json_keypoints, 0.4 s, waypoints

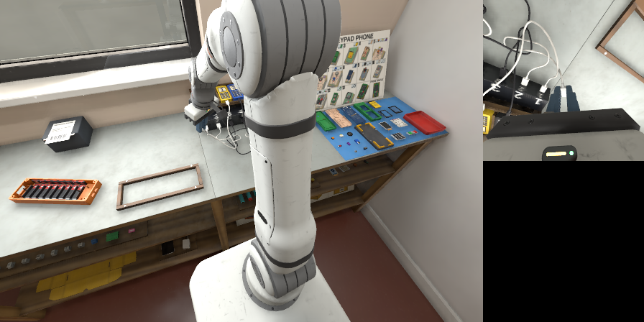R 558 39 100, 23 13 -97, -50 87 0, 11. Base. Camera -6 120 572, 59 -25 -77, -39 -92 0
{"arm": {"points": [531.2, 23.9, 215.6, 566.0, 26.0, 99.8, 550.6, 52.5, 99.7]}, "base": [0.0, 0.0, 0.000]}

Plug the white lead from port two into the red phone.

{"arm": {"points": [587.1, 15.7, 242.3, 618.1, 4.6, 126.5, 618.6, 24.6, 126.4]}, "base": [0.1, 0.0, 0.000]}
